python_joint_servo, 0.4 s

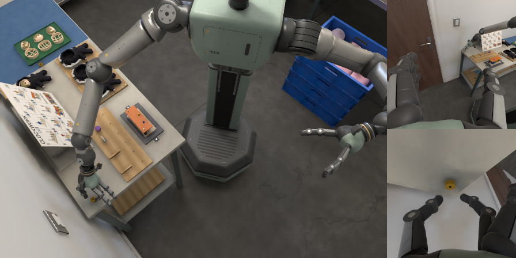R joints 51 51 -69 56 -34 -10 -8, 692 -479 850, 53 2 -85, 0 100 2, 34, tips 0 -26 144, 23 102 129, 0 25 147, -23 103 129. L joints -30 59 57 121 -62 39 145, 438 344 1271, 52 -82 -25, -86 -51 -10, 126, tips 0 76 145, 23 -74 147, 0 -74 147, -23 -74 147. Torso joints 857. Base. Camera 856 53 2175, -41 -11 -91, -24 97 -1
right.servo_j([0.882, 0.882, -1.208, 0.982, -0.602, -0.168, -0.137])
right.gripper.move(0.034)
right.move_thumb(0.000, -0.026, 0.144)
right.move_index(0.023, 0.102, 0.129)
right.move_middle(0.000, 0.025, 0.147)
right.move_ring(-0.023, 0.103, 0.129)
left.servo_j([-0.527, 1.024, 0.993, 2.115, -1.086, 0.675, 2.535])
left.gripper.move(0.126)
left.move_thumb(0.000, 0.076, 0.145)
left.move_index(0.023, -0.074, 0.147)
left.move_middle(0.000, -0.074, 0.147)
left.move_ring(-0.023, -0.074, 0.147)
torso.move(0.857)
base.move(0.000, 0.000, 0.000)

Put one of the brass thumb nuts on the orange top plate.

right.servo_j([0.866, 0.846, -1.215, 0.919, -0.568, -0.144, -0.160])
right.gripper.move(0.035)
right.move_thumb(0.000, -0.027, 0.145)
right.move_middle(0.000, 0.026, 0.147)
left.servo_j([-0.527, 1.024, 0.994, 2.115, -1.087, 0.675, 2.535])
